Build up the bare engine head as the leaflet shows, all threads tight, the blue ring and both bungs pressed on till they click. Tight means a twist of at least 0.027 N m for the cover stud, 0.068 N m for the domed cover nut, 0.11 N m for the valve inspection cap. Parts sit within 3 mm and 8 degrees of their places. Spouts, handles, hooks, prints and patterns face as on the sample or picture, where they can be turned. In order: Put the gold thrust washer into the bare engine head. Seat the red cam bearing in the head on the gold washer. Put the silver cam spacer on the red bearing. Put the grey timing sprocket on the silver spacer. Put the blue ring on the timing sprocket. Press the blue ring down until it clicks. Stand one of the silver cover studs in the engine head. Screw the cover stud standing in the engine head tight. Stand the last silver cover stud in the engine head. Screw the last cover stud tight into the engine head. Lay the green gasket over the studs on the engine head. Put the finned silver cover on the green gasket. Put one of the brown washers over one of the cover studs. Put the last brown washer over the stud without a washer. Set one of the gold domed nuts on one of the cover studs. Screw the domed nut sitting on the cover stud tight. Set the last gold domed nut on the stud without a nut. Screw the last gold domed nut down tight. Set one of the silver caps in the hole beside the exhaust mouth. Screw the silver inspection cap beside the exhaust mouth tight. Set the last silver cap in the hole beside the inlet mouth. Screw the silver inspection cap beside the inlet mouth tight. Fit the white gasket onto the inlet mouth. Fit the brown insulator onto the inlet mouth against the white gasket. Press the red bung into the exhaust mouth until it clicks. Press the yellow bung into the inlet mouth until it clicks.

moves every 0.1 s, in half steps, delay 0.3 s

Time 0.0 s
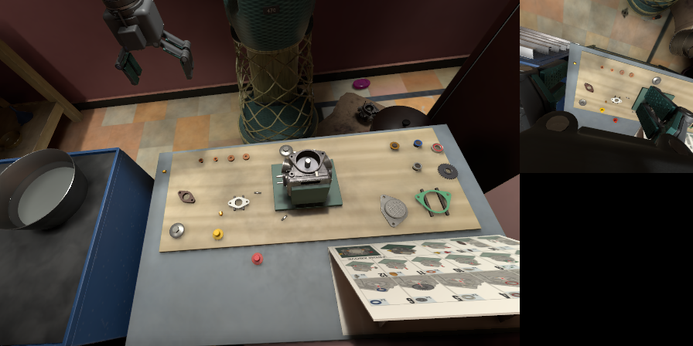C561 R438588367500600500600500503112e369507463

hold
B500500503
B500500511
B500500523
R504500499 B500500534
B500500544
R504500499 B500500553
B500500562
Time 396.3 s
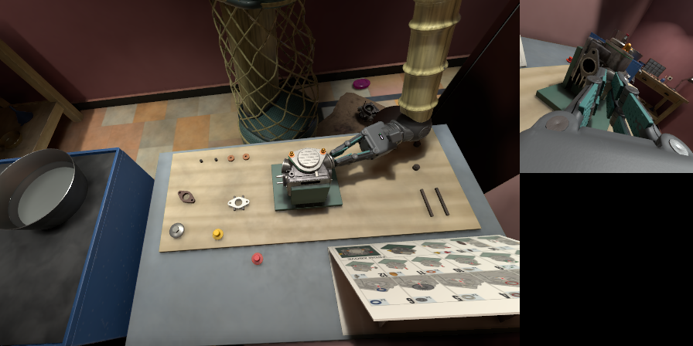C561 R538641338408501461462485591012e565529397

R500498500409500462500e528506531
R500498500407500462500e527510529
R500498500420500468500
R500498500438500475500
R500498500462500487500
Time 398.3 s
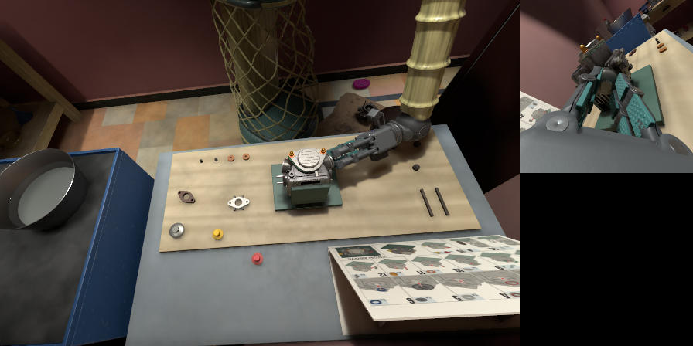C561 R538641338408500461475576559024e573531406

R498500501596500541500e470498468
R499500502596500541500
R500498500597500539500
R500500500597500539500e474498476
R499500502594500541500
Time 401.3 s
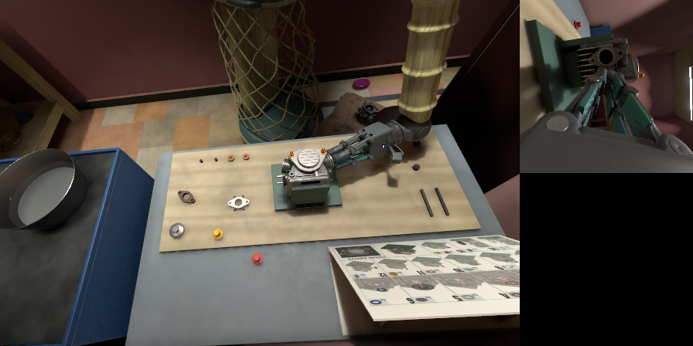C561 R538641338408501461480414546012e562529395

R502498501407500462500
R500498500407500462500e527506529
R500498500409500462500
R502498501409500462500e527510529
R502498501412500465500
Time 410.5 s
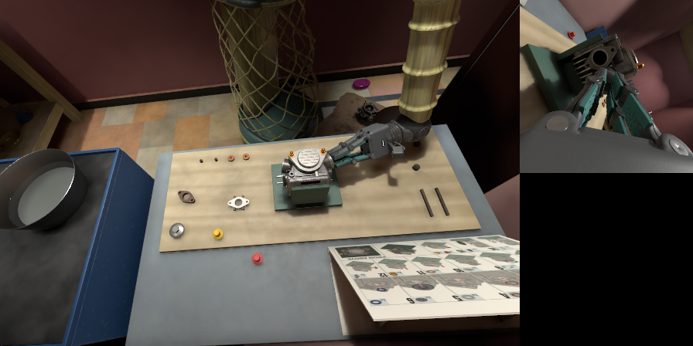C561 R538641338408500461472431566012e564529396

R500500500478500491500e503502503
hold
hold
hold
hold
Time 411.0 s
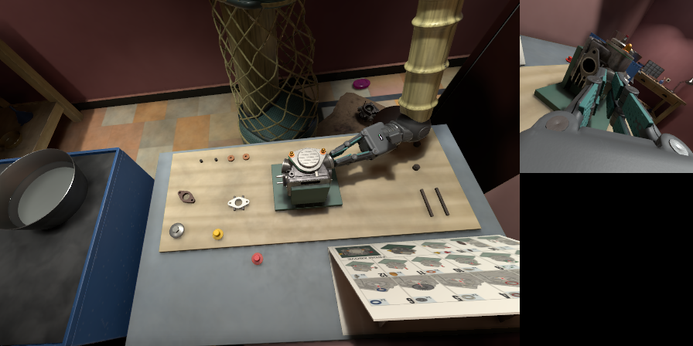C561 R537641338408500461463474589012e568530401

R500500500500500500512
hold
hold
hold
R499498502506500502500
R499498502522500509500
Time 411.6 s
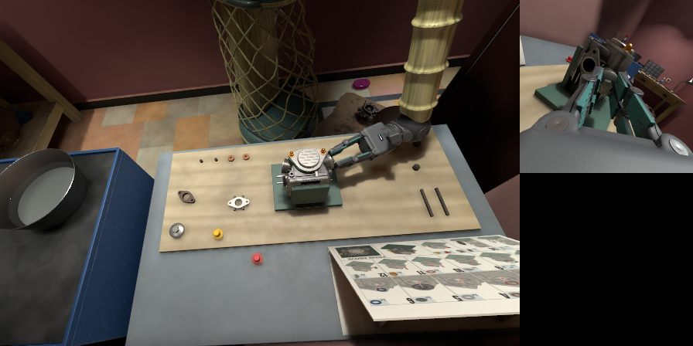C561 R537641338408500461463474589025e568530400

R500500500544500519500
R500500500565500528500e479498479
R500500500580500534500
R498500499583500535500
R499500502578500532500e477496479
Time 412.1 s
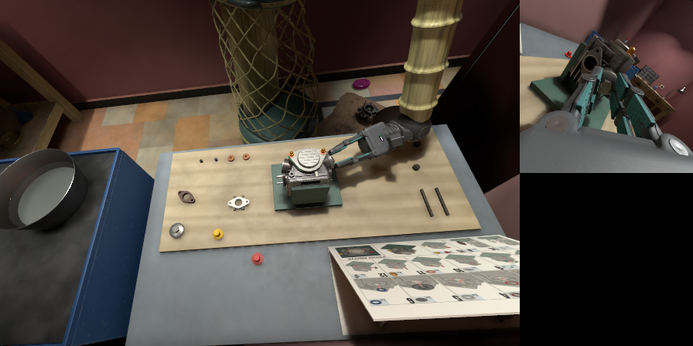C561 R538641338408500461465456583024e567530399

R499498502563500525500
R500498500542500519500
R500500500520500510500
hold
hold
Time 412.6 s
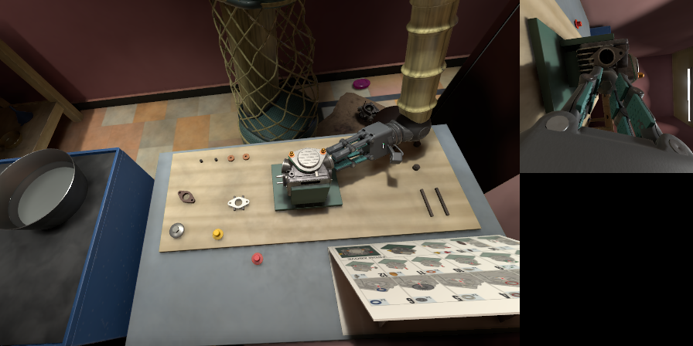C561 R538641338408500461486406532024e561529394

hold
R500500500498500499484
hold
hold
hold
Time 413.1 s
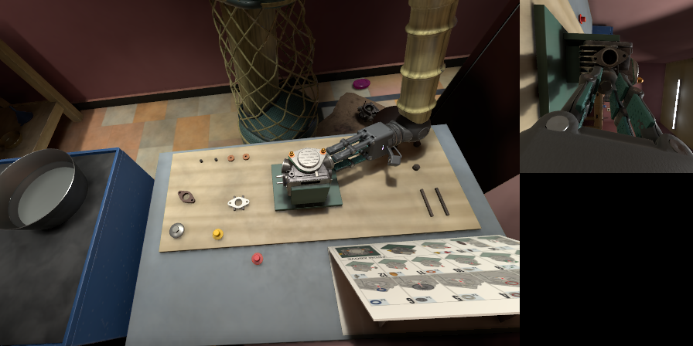C561 R537641338408500461490403524024e561529393

R500500500493500496500
R500500500474500488495
R500500500452500479504e508498509
R500500500426500469500
R500500500409500462500e522498523
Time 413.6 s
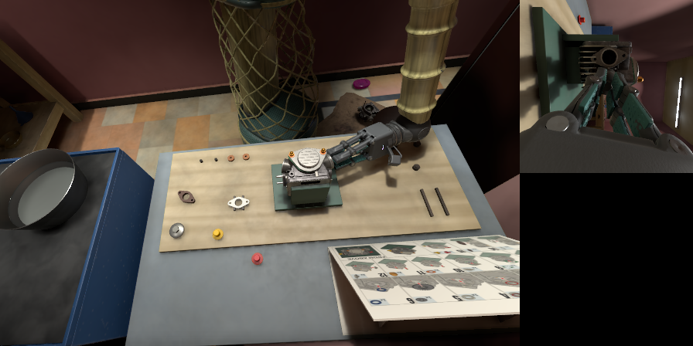C561 R537641338408500461488405529012e561529394

R500500500404498459500
R500500500402500458490e526502526
R500500500402500458492
R500500500411500463500e524504526
R502500501429500471500
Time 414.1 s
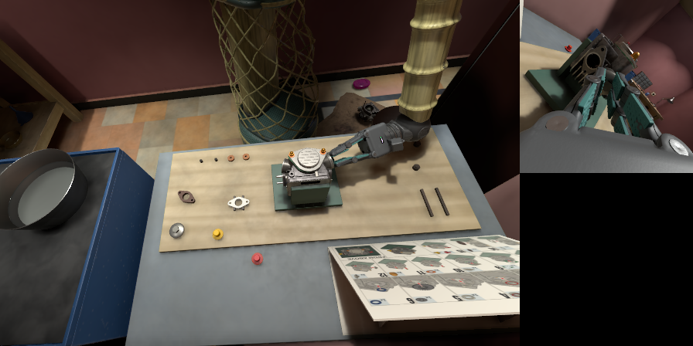C561 R537641338408500461465457583014e566529399

R502500501452500479500
R500500500476500491500
hold
hold
R500500500498500499514
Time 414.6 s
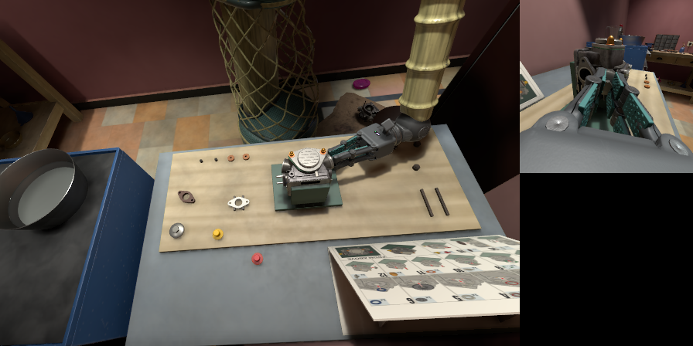C561 R537641338408500461462524589013e572531405

hold
hold
R500498500
hold
R509498505
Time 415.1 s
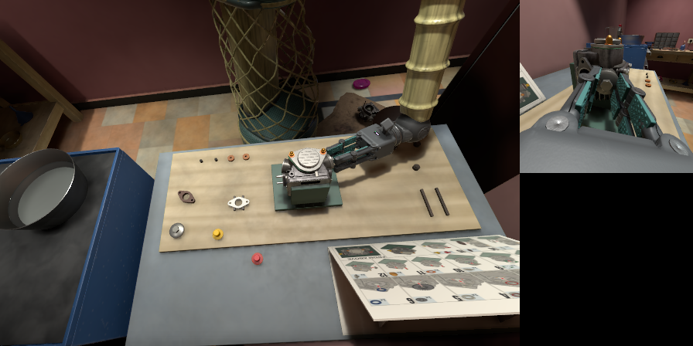C561 R537641338408499461463526589027e572531405

R518498510
R516500509
R507500504
hold
hold
R506494500505500491513
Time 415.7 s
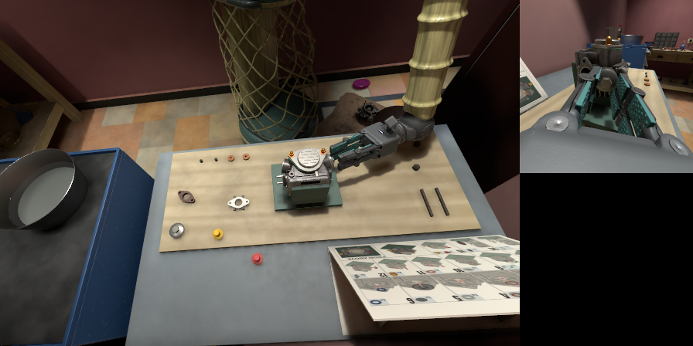C561 R540641339408499461463526589027e573531406

R511486497508500479500
R515470490515500465500e456404479
R513460483521500452500e429374466
R511452478523500444500e401358460
R507450475523500442500e380362456
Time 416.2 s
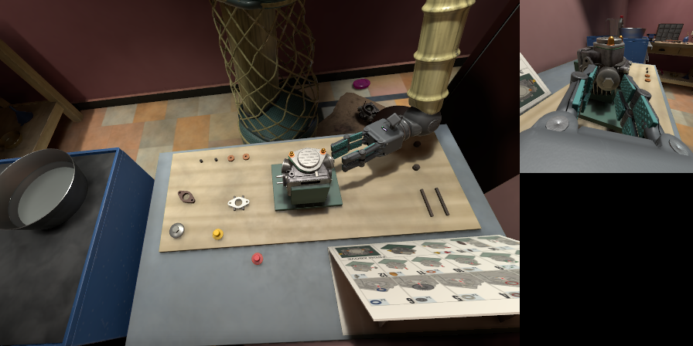C561 R542640338408511461465526590040e572526406

R504448472524500440500
R502448471526500441500
R500450473526500441500
R498452470525502443500e328430459
R495452469526502441500e343442474
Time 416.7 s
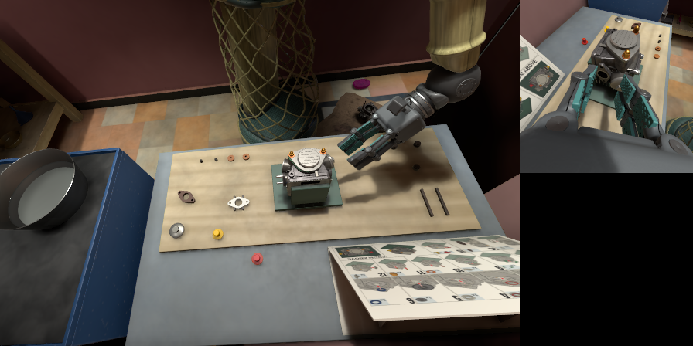C561 R544626332428562469477521595040e544491395

R493454467526500441500e358452487
R491454466523500442500e362468486
R487460467522500446500e366488481
R488474471517500457500e395502481
R490488478512502472500e426512482
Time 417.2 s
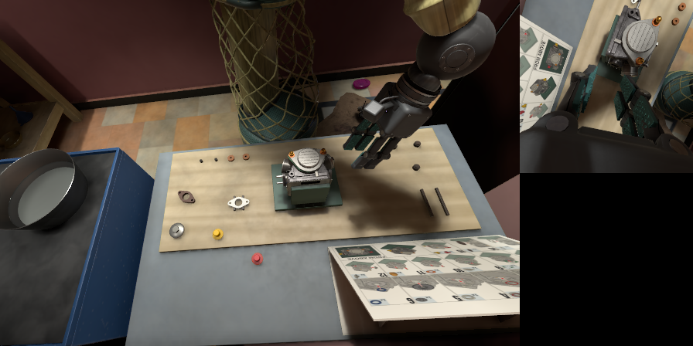C561 R544614324472595488485508599040e503472387

R497496489506502487500e458512487
R501498498501500496500
hold
hold
hold
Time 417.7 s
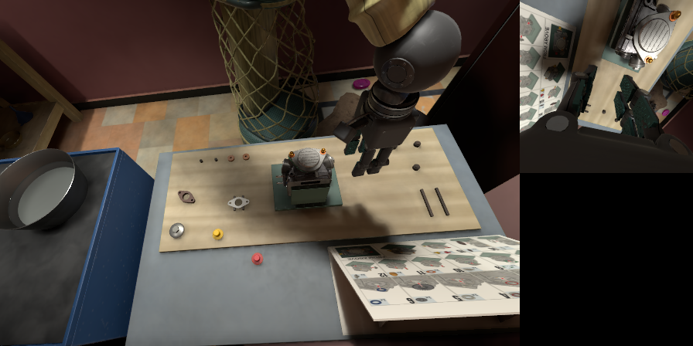C561 R542609318500600500487500599040e478472383

B500500493
B500500480
R496498501 B500500464
B500500451
R494498500 B500500440
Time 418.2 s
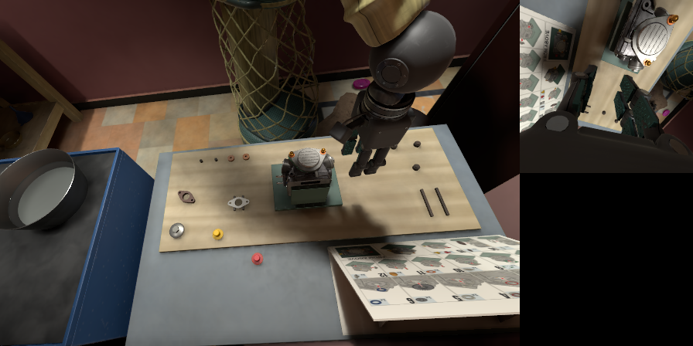C561 R538609317500600500488500599040e477472383

B500500433
R499498502 B500500429
B500500431
B500500434
B500500442
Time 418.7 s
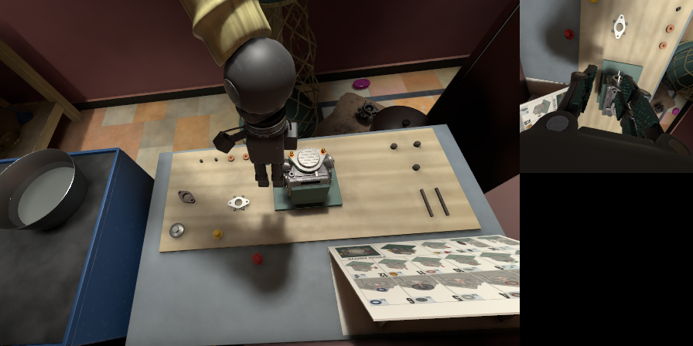C561 R490609314500600500509500600040e446472390

B500500453
B500500466
R506498500 B500500481
hold
R509500498
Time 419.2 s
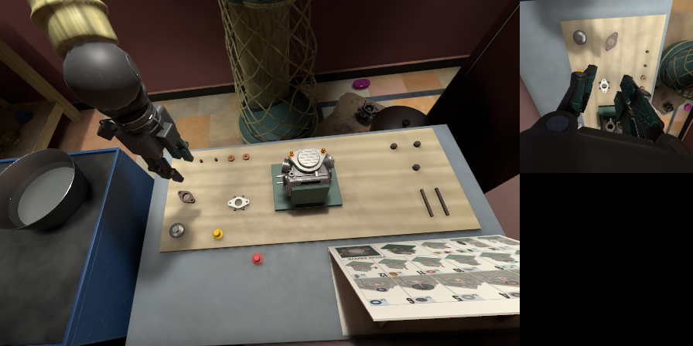C561 R441609321500600500531500595040e413472406

hold
hold
hold
R499498502
hold
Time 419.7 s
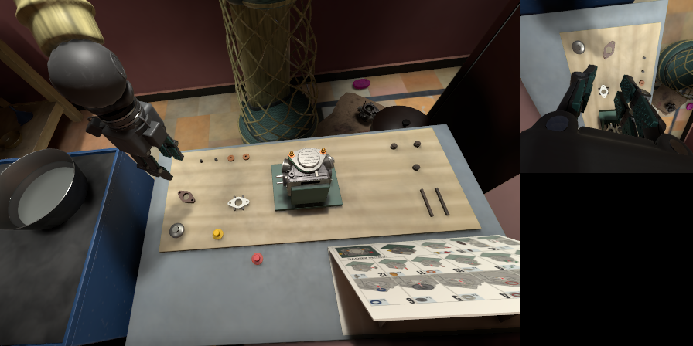C561 R437609322500600500532500595040e409472409

hold
R496516493500504500500
R491536481500510500500
R486566464500518500500
R479590452500526500500
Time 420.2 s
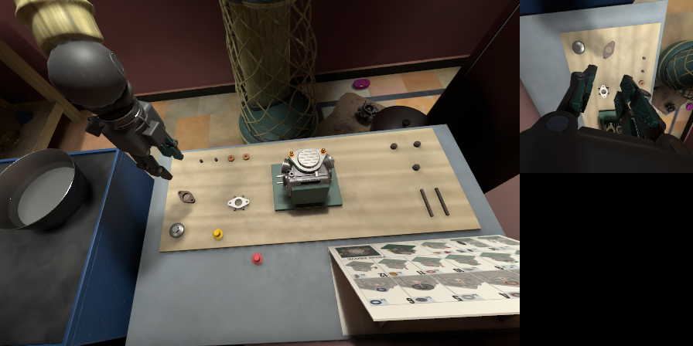C561 R437609322500600500533500595040e409472409

R472604446500532500500
R470608441500534500500
R469604443498532499500
R472596446498530501500
R480572461498524501500
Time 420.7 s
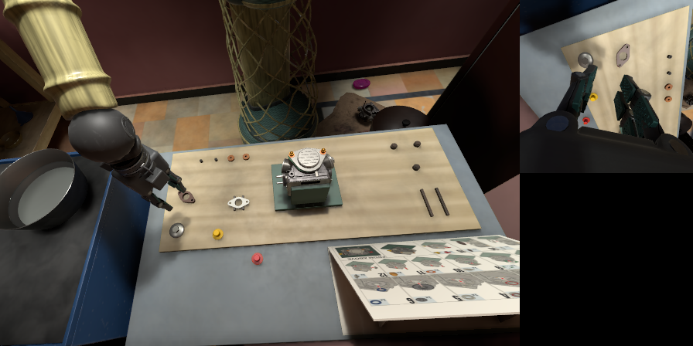C561 R432630310500600501553500585040e414487397

R488546476498516499500
R495520490
hold
hold
hold
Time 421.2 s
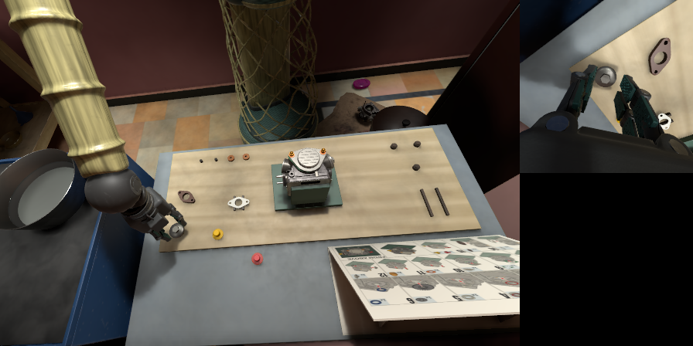C561 R426650299500600501570499572040e418508386

hold
R502504501500498500500
R502512501500496500500
R500520500499492502500
R500524500499490502500
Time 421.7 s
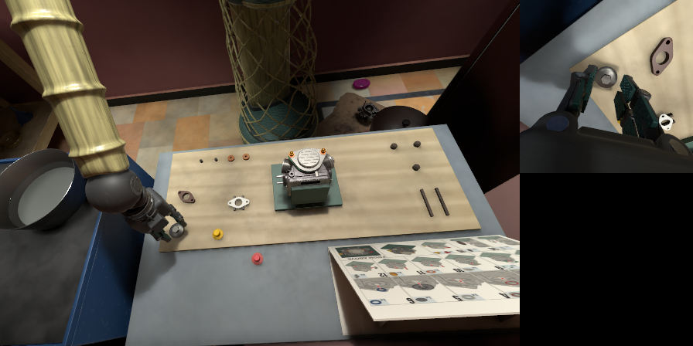C561 R426651299500600500569500572040e418509385

R502522501500492500500
R501516502498496499500
R501506502498498499500
R501498502500498500500
hold
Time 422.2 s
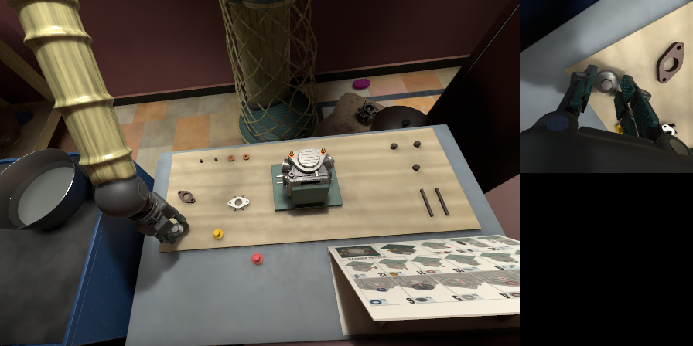C561 R426657299499600500565500576040e418513384

hold
R500500500500500500468
hold
hold
hold
R502500501
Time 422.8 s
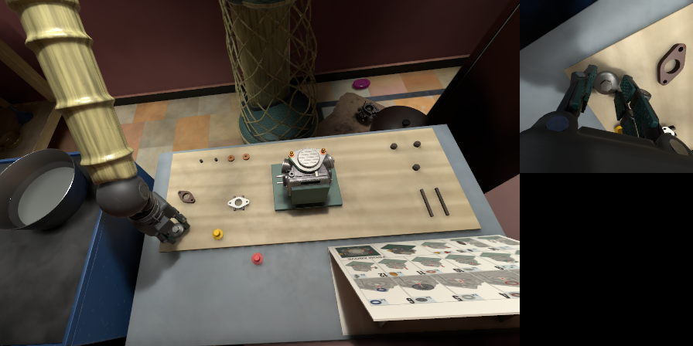C561 R426657299499600500564500577040e418514384

hold
R502498501500500500495
R502492501
R503484503499500498500
R508464509495504488500
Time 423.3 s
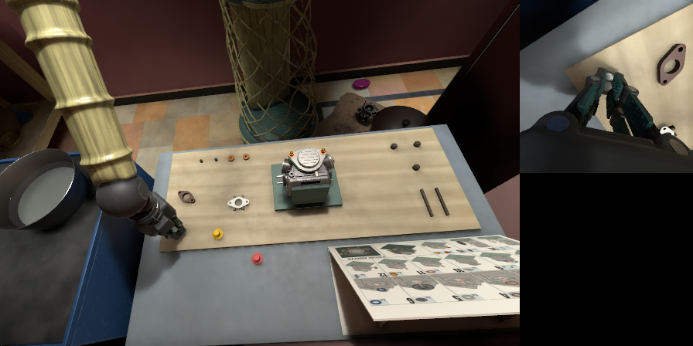C561 R426657299499600500564500577012e418514384

R514446515490506478500
R520436523486510462500
R525438528483514451500
R526444533484514447500
R528448533484512447500e357524581
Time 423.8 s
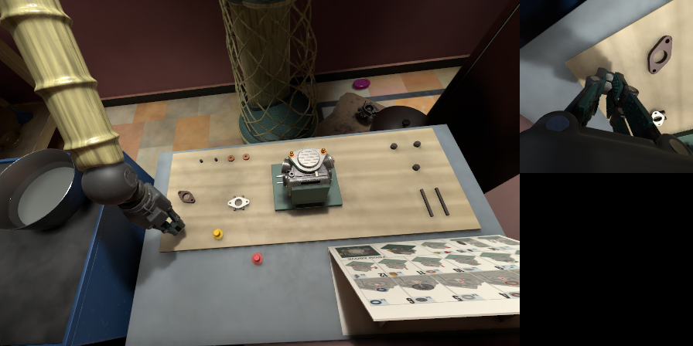C561 R428648301511599494566497575012e410508388

R533448537487512444500e375534577
R539444543491514441500e380548579
R542442548493516439500e381568584
R543444550499516439500
R545448553506514439500
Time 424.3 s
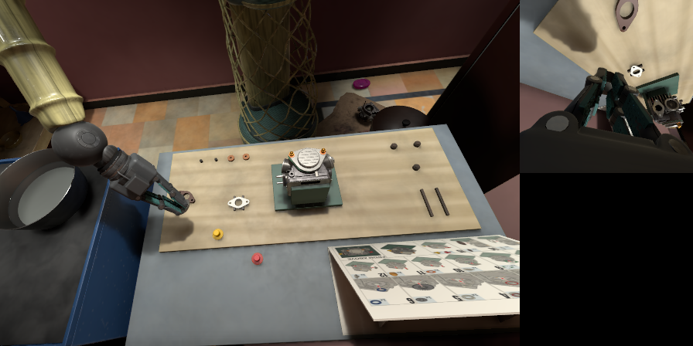C561 R436634310554581477568474568012e375509408

R550450557512514439500
R555454560518514441500
R560460564525512443500
R565472563533510445500
R571492557540508449500
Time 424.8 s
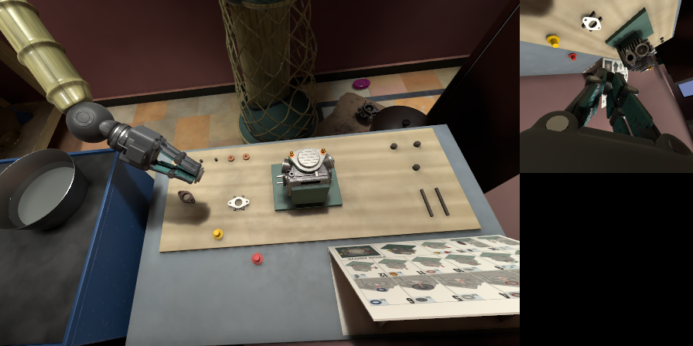C561 R449620324584544469554437556012e348531429

R574512547543506454500
R573530534544504459500
R567544522542504464500
R567560512533502472500
R568574504525500480500
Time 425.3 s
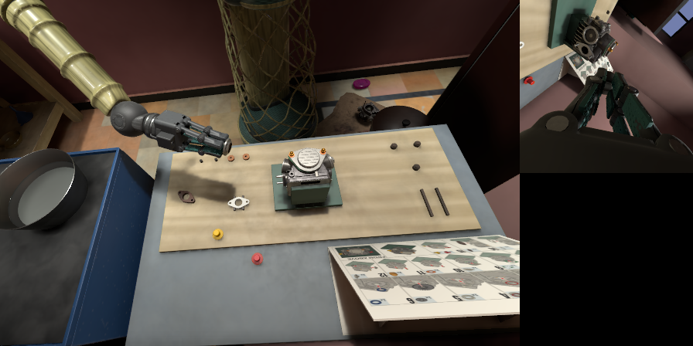C561 R466617338595512470520405524012e344543432

R568580495515500490500
R570578490
R555558489
R536536492500502500500
R518514497
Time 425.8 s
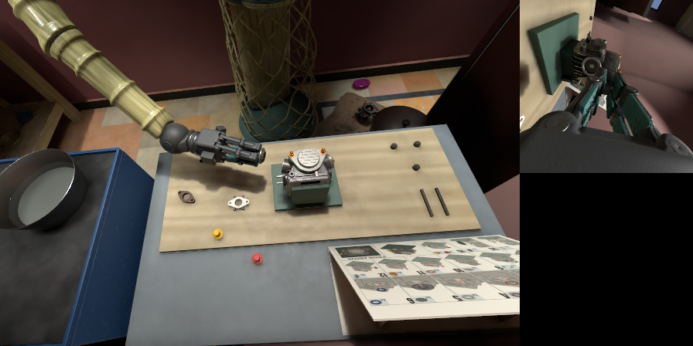C561 R485635339596501471501400500012e361549411

hold
hold
R502498501
hold
R502500499
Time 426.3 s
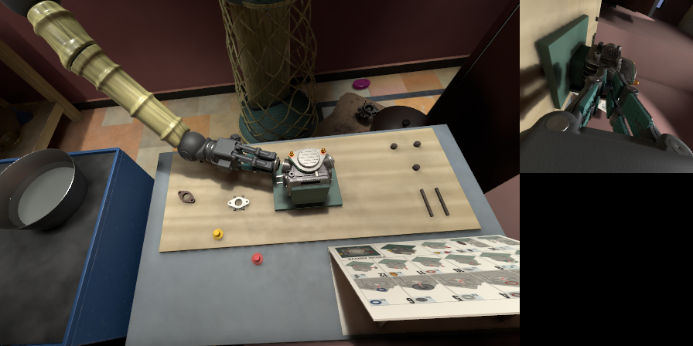C561 R492642338595501470501400500012e370554403

R506498500
R513498498
R516498496
R513500498
R509500498
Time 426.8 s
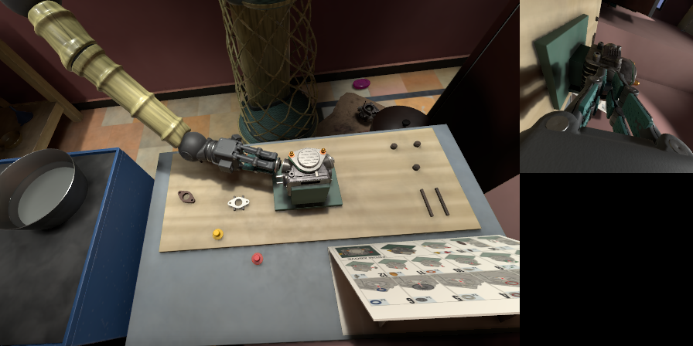C561 R493642337595501470501400500012e371554403

hold
hold
R502500501523500494504
R499500502548500485500
R499500502571500477500
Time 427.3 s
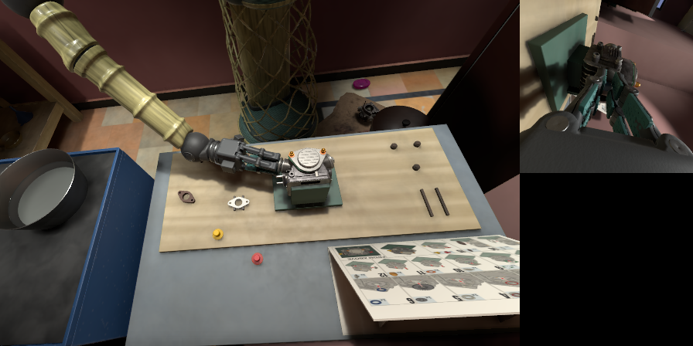C561 R495642337595501470501400500012e372554402

R500500500592500473500
R502500501601500470500e519478485
R499500502603500468500
R499500502601500470500
R499500502599500469500
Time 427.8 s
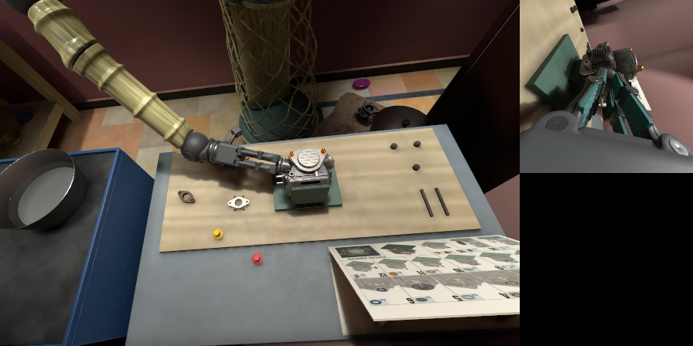C561 R495642337596501470483419444012e374552400

R499500502599500469500
R499500502599500469500
R499500502598500471500
R502500501598500471500
R500500500596500470500e523482486
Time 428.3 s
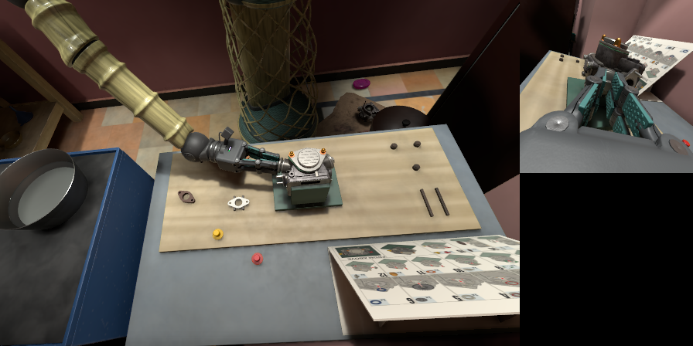C561 R495642337595501470470504405012e378547397

R500500500596500470500
R500500500598500471500
R499500502599500469500
R499500502599500469500
R499500502596500470500
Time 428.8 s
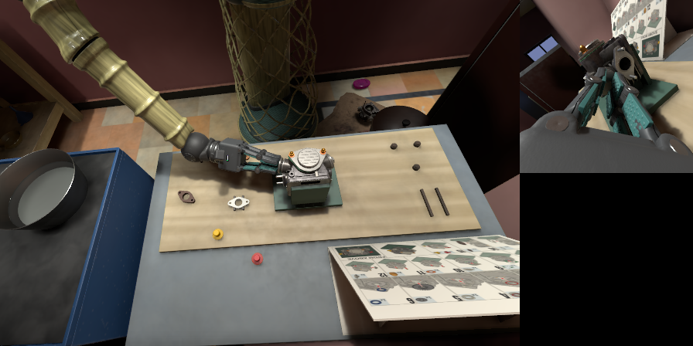C561 R495642337596501470484584449012e383543394

R499500502596500470500
R500500500598500471500
R499500502592500473500e519484491
R499500502573500478500
R500500500550500486500
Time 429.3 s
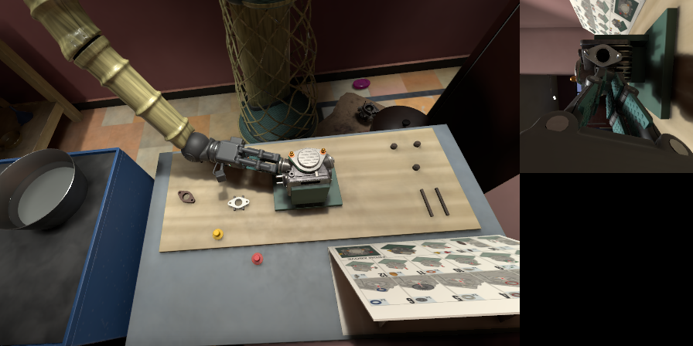C561 R495642337595500470511592537012e387540392

R499500502523500492500
hold
hold
R499500502499500502512
hold
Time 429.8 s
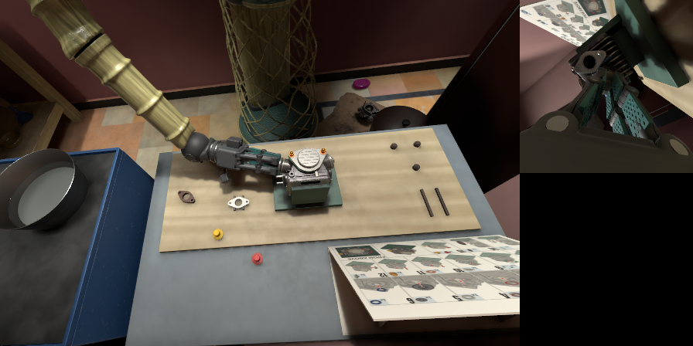C561 R495642337595500470523561576012e391538390

hold
R502498501
R502498501491500502500
R502498501471500508500
R502500501447500518500e476520512
